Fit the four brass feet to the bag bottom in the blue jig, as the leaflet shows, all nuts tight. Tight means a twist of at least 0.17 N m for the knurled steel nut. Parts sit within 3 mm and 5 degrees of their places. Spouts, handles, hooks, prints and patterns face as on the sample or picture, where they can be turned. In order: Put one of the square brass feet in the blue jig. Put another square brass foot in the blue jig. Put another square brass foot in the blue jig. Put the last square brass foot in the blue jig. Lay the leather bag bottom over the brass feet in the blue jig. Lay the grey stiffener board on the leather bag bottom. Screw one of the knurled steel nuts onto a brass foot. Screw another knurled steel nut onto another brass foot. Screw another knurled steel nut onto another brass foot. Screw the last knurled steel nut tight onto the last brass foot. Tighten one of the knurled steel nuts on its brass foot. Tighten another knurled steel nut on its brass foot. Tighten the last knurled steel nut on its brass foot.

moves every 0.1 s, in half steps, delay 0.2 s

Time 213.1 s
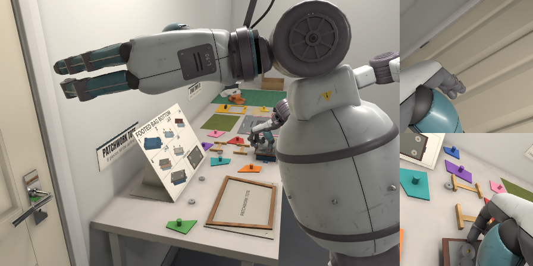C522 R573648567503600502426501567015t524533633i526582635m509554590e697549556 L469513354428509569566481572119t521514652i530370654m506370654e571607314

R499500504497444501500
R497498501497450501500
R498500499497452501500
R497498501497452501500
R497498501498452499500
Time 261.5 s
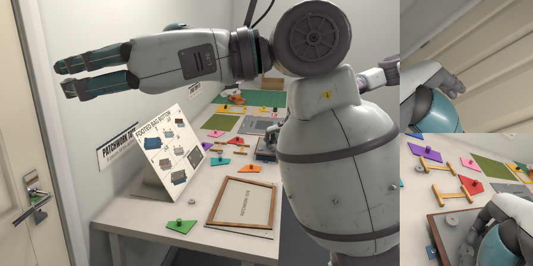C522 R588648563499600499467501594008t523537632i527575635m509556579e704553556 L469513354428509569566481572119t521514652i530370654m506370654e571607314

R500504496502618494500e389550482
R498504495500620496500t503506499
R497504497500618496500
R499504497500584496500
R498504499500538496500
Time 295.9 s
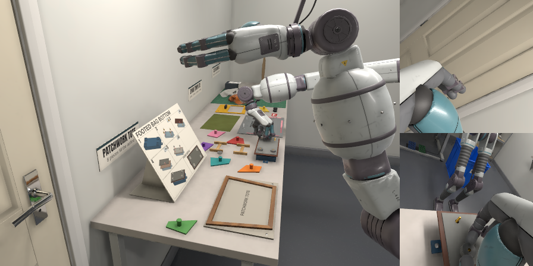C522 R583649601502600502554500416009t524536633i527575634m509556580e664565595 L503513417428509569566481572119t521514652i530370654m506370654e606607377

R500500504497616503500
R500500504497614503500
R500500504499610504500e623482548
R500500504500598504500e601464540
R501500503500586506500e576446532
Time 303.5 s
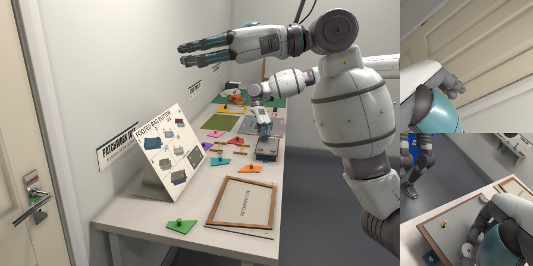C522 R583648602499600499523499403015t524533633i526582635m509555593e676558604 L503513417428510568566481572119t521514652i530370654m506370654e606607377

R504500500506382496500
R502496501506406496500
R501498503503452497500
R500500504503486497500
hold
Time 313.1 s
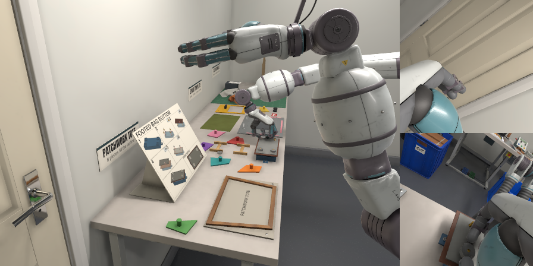C522 R583648602501600501593499462014t524534633i526582635m509554592e657556592 L503513417428509569566481572119t521514652i530370654m506370654e606607377

hold
Rt500498500i500495500
R500500500500506500500t500498500i500499500
R500500500500514500500t501502499i501498499m500500498
R499500502500534500500t501504498i501497498m500499496
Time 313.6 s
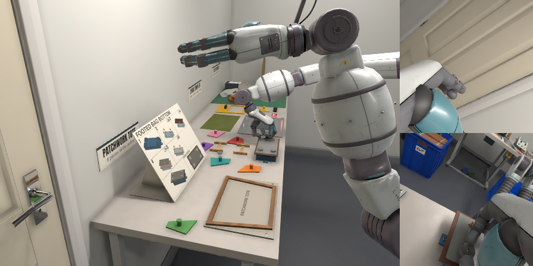C522 R583648602501600501592499462010t524535633i526577635m509554592e657556592 L503513417428509569566481572119t521514652i530370654m506370654e606607376

R497502501500570500500t500502499i500499499e519512512
R497502503500602500500t500503499i500497499m500500496
R497502503499616502500m500500496e568510546
R500502504499618502500t501504499i500496499m500500496
R500500506499618504500m500500496e611496567
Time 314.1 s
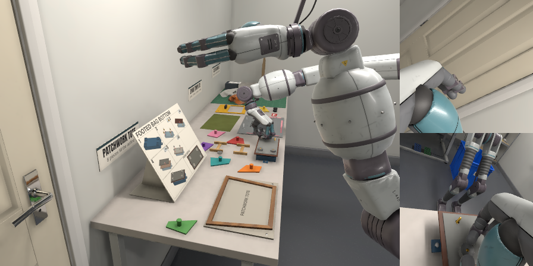C522 R583648601502600502557500418008t524537632i527576634m509554587e661558595 L503513417428509569566481572119t521514652i530370654m506370654e606607376

R500500506497620503500t502505499i501495498m500500496
R500500504499620504500m500500496e630484562
R502500505499612504500t501505499m500501497
R503500503498596506500t501506499i501494498e601474538
R501502503498584506500m500502499
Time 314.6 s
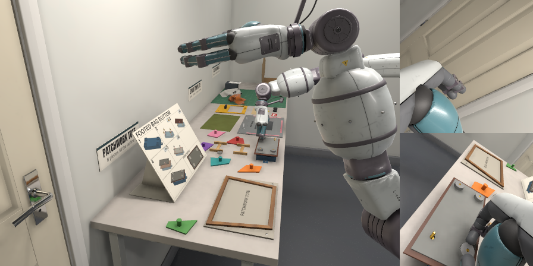C522 R582648602503600502457503410007t524538632i527576635m509554581e688557610 L504513417428509569566481572119t521514652i530370654m506370654e607607376

R502502501499574504500i501493498m500501499
R502502501499562504500
R502502501501550503500e529468509
R502502501501546503500
R500504500501544503500
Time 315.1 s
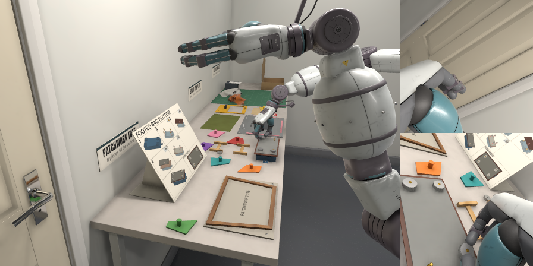C522 R583648603502600500410502457007t524538633i527576635m509555579e707550617 L504513417428509569566481572119t521514652i530370654m506370654e607607376

R500504500499544502500
R500504500500544500500
R503504499500544500500
R501504498502546501500
R500504500502546501500
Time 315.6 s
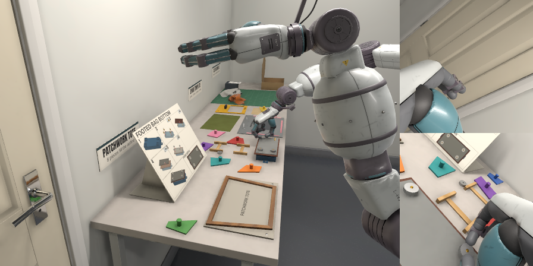C522 R583648603502600500400502496007t524538633i527575635m509555579e710544618 L504513417428509569566481572119t521514652i530370654m506370654e607607376

R502504501502546501500
R502504501502556501500
R502504501503570499500
R501504498503578499500e462516492
R501504498503592499500
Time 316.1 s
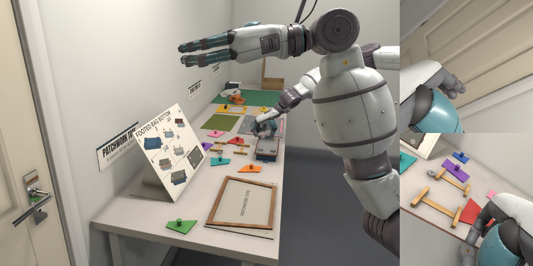C522 R584648603501600499409501541007t523538633i527575635m509555579e711546618 L504513417428509569566481572119t521514652i530370654m506370654e607607376

R501504498503606499500e423522478
R501504498503616499500e403526468
R501504496503618499500
R501504496501618496500e391530455
R500504496501618496500
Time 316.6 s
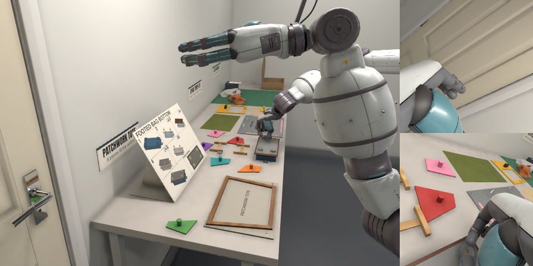C522 R584648603499600500476500597007t523538633i527575635m509555579e696551614 L504513417428509569566481572119t521514652i530370654m506370654e607607376

R500504496502620494500e401534446
R500504496500616494500
R499504497500580496500
R501506498500536496500
hold
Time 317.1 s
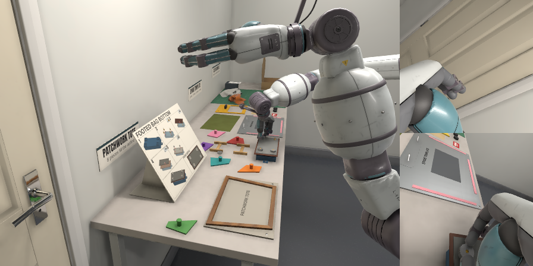C522 R584647602500600501571499571008t523537633i527575635m509555579e673560602 L503513417428509568566481572119t521514652i530370654m506370654e606607376

R500504500499500497500
R500504500
Ri501495497
Rt501502499i500498499
Rt500499500i500501500
R499504502498492499500
R498504499498482499500t500499500i500501500
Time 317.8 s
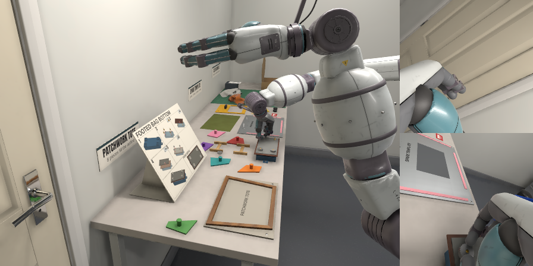C522 R584647602501600502576499565008t523537633i527575635m509555579e670561600 L503513417428509569566481572119t521514652i530370654m506370654e606607376

R499502502500448500500t501499500i500501500e526478521
R500500504500410500500t501497500i500503500
R500498504500388500500t500495501i499505500e576462547
R501498503500382500500
R499496502498382499500t500498500i500502500e599464548
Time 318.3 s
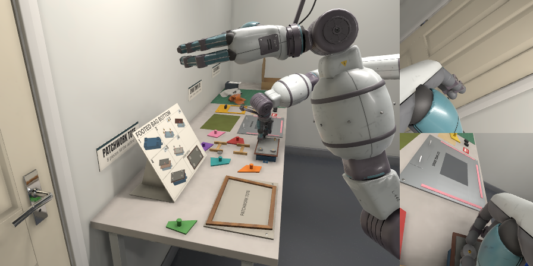C522 R584648603501600501548499588011t523535633i526578635m509555579e675558604 L503513417428510569566481572119t521514652i530370654m506370654e606607377

R501498503497382501500t500501500i500501500m500499506
R497498501497382501500t501502500m500498509e606474537
R499500502497386501500t501502500m500498509
R497496501499400504500m500500507e576480519
R499498502497416503500m500501505
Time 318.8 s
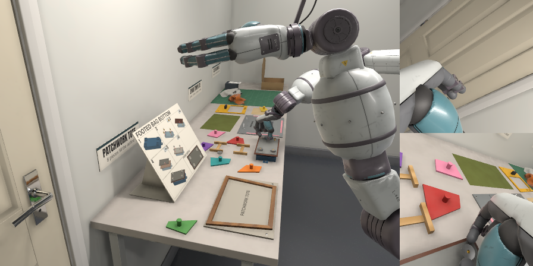C522 R584648603502600501447500585015t523532633i526582636m509554584e699550615 L503513417428509569566481572119t521514652i530370654m506370654e606607376

R496498500497426503500
R497502501497434501500e519478505
R496498500497444503500
R497496501497452501500e496476500
R499498502497456501500
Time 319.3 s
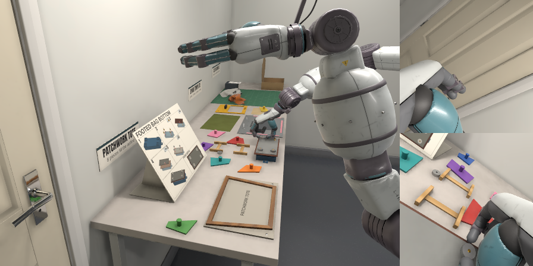C522 R584648603502600501403502525014t524534633i526582636m509554592e710545618 L504513417428510569566481572119t521514652i530370654m506370654e607607376

R495496502497458501500
R497500501498458499500
R498500499498456499500
R498500499500452500500e494536498
R498502499500452500500
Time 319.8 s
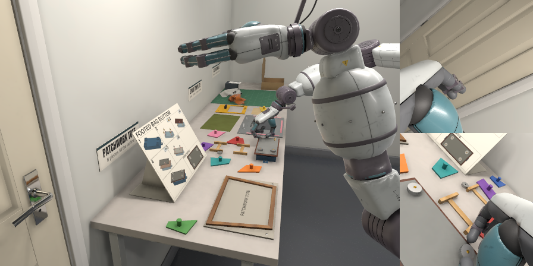C522 R583648603501600501401501485014t524534633i526582636m509554592e709543618 L504513417428509569566481572119t521514652i530370654m506370654e607607376

R500502500498452499500
R498496499498450499500
R499500497500438500500
R499502497500424500500e439526480
R499502497501412498500
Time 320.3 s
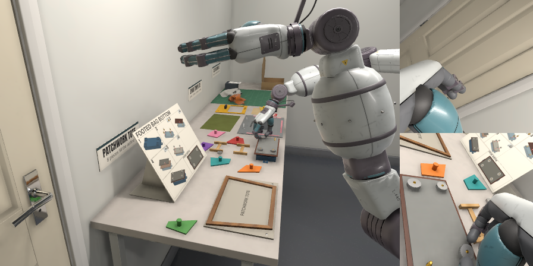C522 R583648602501600500417501444014t524534633i526582636m509554592e706551616 L504513417428509569566481572119t521514652i530370654m506370654e606607377

R497502497501398498500
R500504496501388496500e376522449
R500504496501384496500
R499500497501382496500e373502431
R503500499503380497500
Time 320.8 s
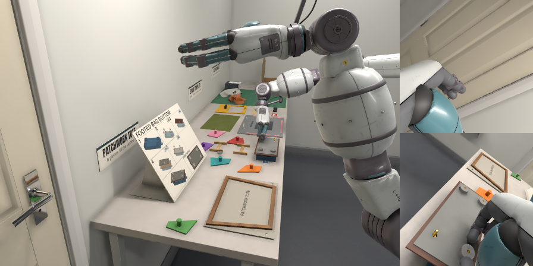C522 R583648602500600500485500401014t524534633i526582636m509554592e685558608 L504513417428510568566481572119t521514652i530370654m506370654e606607376

R503498499506380496500e406488439
R504502500506382496500
R502498501506396496500
R501498503504438495500e477484482
hold
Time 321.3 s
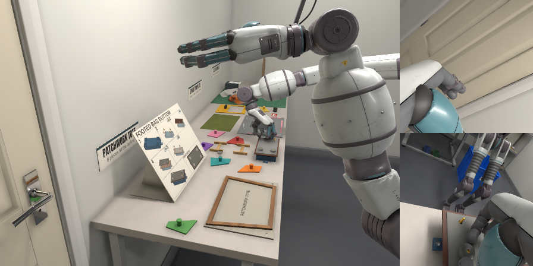C522 R583648601499600499579500439014t524534633i526582636m509554592e660558594 L503513417428510569566481572119t521514652i530370654m506370654e606607377

hold
R501502503503500499500
Rt500502500i500497500
Rt500505500i501495500
R498500499503500499500i501495500
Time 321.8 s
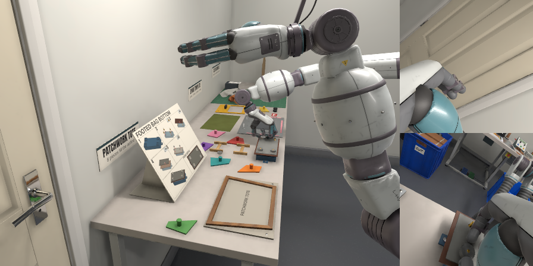C522 R583648602501600500593499462014t524534633i526582636m509554592e657556592 L503513417428509569566481572119t521514652i530370654m506370654e606607376

Rt500499500i501495500
R500500500502504501500t500499499i500498499
R500500500500512500500t500502499i500496498m500500498
R499500502500530500500t501506498i501495497m500499496
R497502501499568502500t501506498
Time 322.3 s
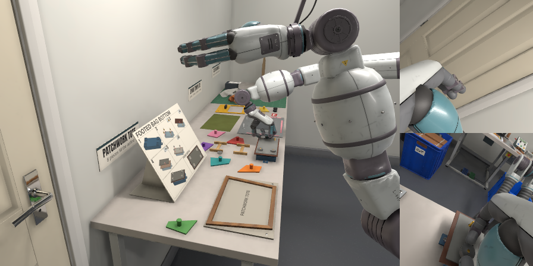C522 R583648602502600502592499461010t524535633i527577636m509554592e657556592 L503513417428509569566481572119t521514652i530370654m506370654e606607376

R497502503499600502500t501507498i501494498m500500496e542514529
R498502506499616502500m500500496
R498502506499618502500m500500496e589502557
R500502506499618504500m500500496
R500504506499618504500m500500496e623490565
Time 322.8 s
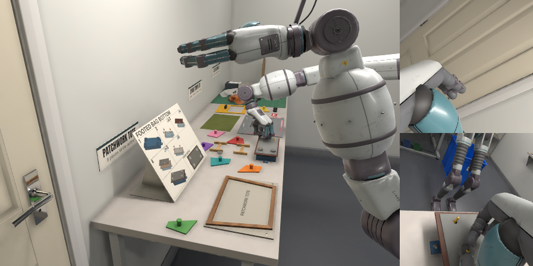C522 R583648602502600502550501413007t524538633i527576635m509554586e665559597 L503513417428509569566481572119t521514652i530370654m506370654e606607376

R502504507499620504500
R502504507499614504500m500501497e626478552
R502502507498598506500
R500504504500584506500
R500504504500574504500m500501499e565470519
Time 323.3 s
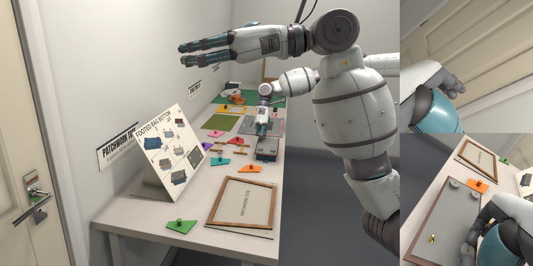C522 R583648602503600502450503414007t524538633i527576635m509554581e694555612 L504513417428509569566481572119t521514652i530370654m506370654e607607376

R501504503499562504500
R501504503500552504500
R501504503501546503500
R501504503502544501500e511470504
R501504503500544500500
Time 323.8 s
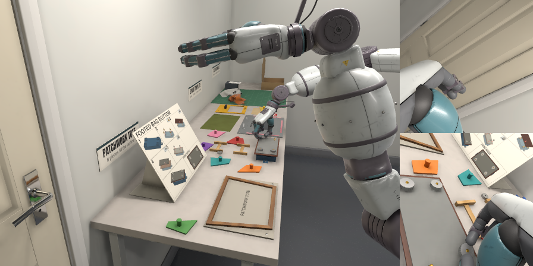C522 R583648603502600501408502460008t525538633i527575635m509556579e708549617 L504513417428509569566481572119t521514652i530370654m506370654e606607376

R502504501499544502500
R502504501501544503500
R502504501502544501500
R502504501502546501500
R502504501502546501500
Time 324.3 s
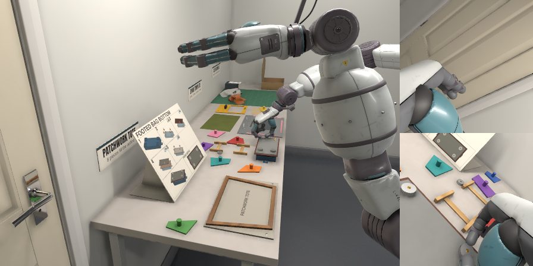C522 R583648603501600500400501499008t524537633i527575635m509556579e710544618 L504513417428509569566481572119t521514652i530370654m506370654e606607376

R502504501502556501500
R502504501503568499500
R502504501503576499500
R502504501502590501500e445516487
R503504499502606501500
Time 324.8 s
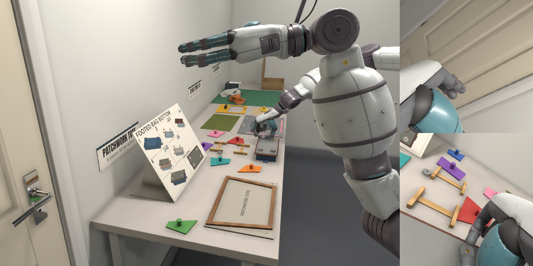C522 R584648603501600500411501546008t524537633i527575635m509556579e710547617 L504513417428509569566481572119t521514652i530370654m506370654e606607376

R503504499503616499500
R501506498503618497500e395528461
R501506496503618497500
R501506496501618496500e395532450
R501506496501618496500
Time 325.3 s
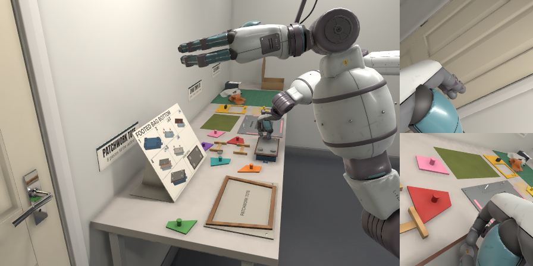C522 R584648603499600500484500599008t524537633i527575635m509556579e692553612 L504513417428509569566481572119t521514652i530370654m506370654e606607377

R499504497501618496500e412538446
R499506497500584496500
R498506499500538496500
hold
hold
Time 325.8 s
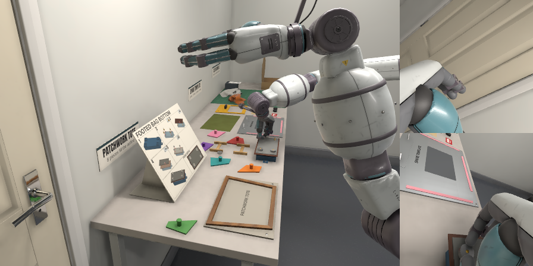C522 R584648602499600502573499568008t523537633i527575635m509556579e671561601 L503513417428509569566481572119t521514652i530370654m506370654e606607376

hold
hold
R497506501t501503499i500498499
R497506501501492498500t500499500i500501500
R499506504498476499500
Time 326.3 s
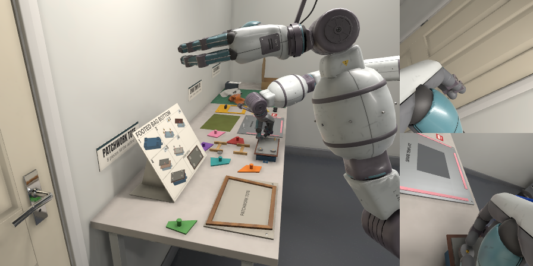C522 R584648602500600502576498565008t523537633i527575635m509556579e670562600 L504513417428509569566481572119t521514652i530370654m506370654e606607376

R499504504498440499500i500501500
R500500504499404497500t500498500i500501500e559466541
R503498503501386498500t500497500i500502500
R503498503500380500500t500495501i499504500e592460549
R501498503498380499500t500496500
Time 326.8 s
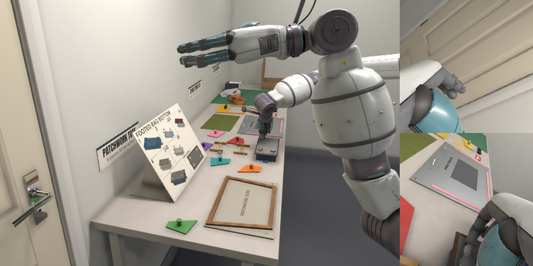C522 R584648603501600502535498594011t523535632i527577635m509556579e676559604 L503513417428509569566481572119t521514652i530370654m506370654e606607377

R499496502498380499500t500498500m500499502
R500500500497384501500t501502500i500502500m500499507e602474536
R497500501497388501500m500500507
R497498501497402501500m500500508
R498498499497418503500t500501500m500500507e549480513
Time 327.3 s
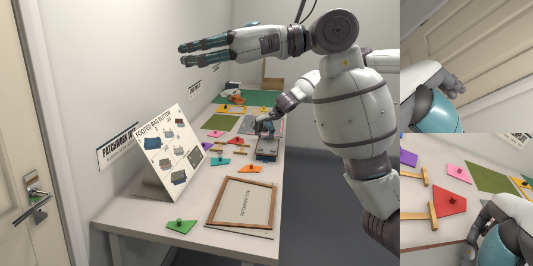C522 R584648603502600502436500577016t524532633i526582635m509554584e700551615 L504513417428509569566481572119t521514652i530370654m506370654e607607376

R498498499497426503500
R497498501497434501500m500500503e516476504
R497498501497444501500
R497496501497452501500
R500502500498456499500e494486500
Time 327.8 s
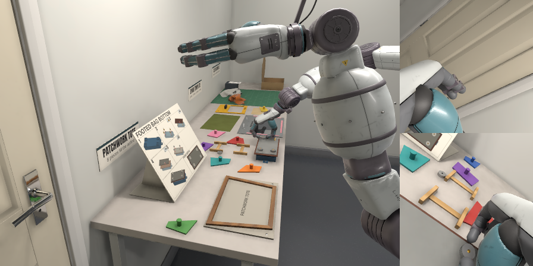C522 R583648603502600502402501519015t524533633i526582635m509554592e710545618 L504513417428509569566481572119t521514652i530370654m506370654e606607376

R497498501500456500500
R497500501500456500500
R498500499498454499500e494528498
R498500499498452499500
R501502498498452499500
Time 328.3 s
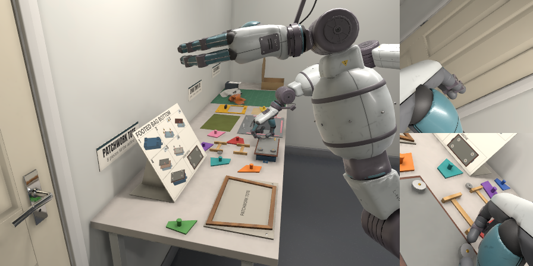C522 R583648603501600502402502478015t524533633i526582635m509554593e709543618 L503513417428509569566481572119t521514652i530370654m506370654e606607376

R498498499498452499500
R499500497498446499500
R499502497500432500500
R499502497501422498500e433528478
R499502497501410498500
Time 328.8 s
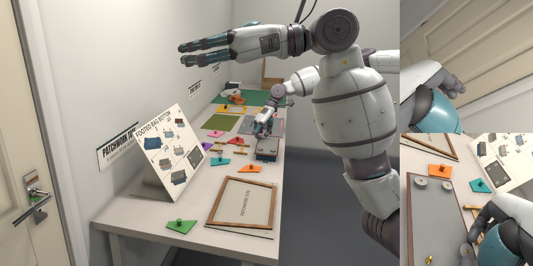C522 R583648602501600501423501437015t524533633i526582635m509554593e705551616 L504513417428509569566481572119t521514652i530370654m506370654e606607376

R497500497501396498500e388520458
R500504496501384496500
R499500497501382496500e366510437
R501502496502382494500
R503500499504382495500e391496433
